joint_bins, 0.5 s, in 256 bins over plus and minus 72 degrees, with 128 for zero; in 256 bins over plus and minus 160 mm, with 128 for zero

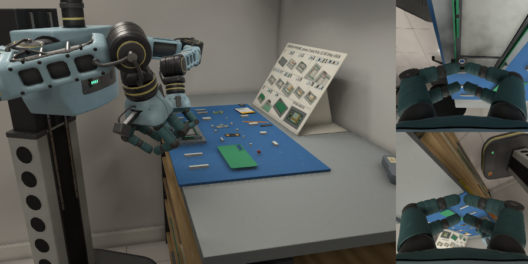R joints 78 84 -66 112 109 -88 -140, 418 -321 139, 7 33 -94, -98 19 0, 4, tips 19 -10 109, 19 10 109, -19 9 109, -19 -10 109. L joints 80 44 -91 134 -110 71 118, 347 34 32, 15 -31 -94, 89 45 0, 5, tips 19 11 109, 19 -10 109, -19 -10 108, -19 10 108. Torso joints 648. Base. Camera 651 -918 401, -23 91 -33, 97 24 -1

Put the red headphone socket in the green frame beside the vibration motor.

128 128 128 128 128 128 128 9 128 128 128 128 128 128 128 128 128 128 128 128 132 128 133 130 136 132 128 12 128 128 128 128 128 128 128 127 128 128 128 128 128 128 128 128
